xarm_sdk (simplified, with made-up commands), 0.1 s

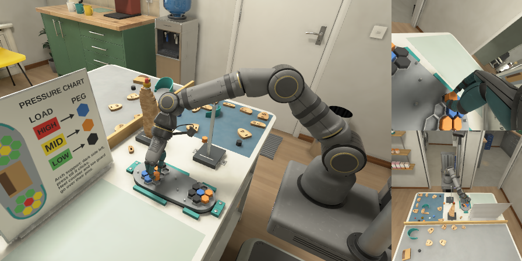R 525 247 58, 0 -1 -100, 1 100 -1, 9, tips 13 24 104, 13 53 105, 6 38 53. Base. Camera 203 664 596, 35 -74 -58, -88 -47 7
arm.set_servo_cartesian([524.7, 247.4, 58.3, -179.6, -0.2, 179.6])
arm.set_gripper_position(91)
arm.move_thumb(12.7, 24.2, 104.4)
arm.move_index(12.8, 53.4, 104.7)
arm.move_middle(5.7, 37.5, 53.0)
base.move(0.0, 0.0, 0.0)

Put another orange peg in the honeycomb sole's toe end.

arm.set_servo_cartesian([524.3, 247.1, 51.2, -179.6, -0.2, 179.7])
arm.set_gripper_position(0)
arm.move_thumb(13.7, 34.2, 102.0)
arm.move_index(14.2, 43.9, 101.9)
arm.move_middle(5.7, 37.5, 52.9)
base.move(0.0, 0.1, 0.0)
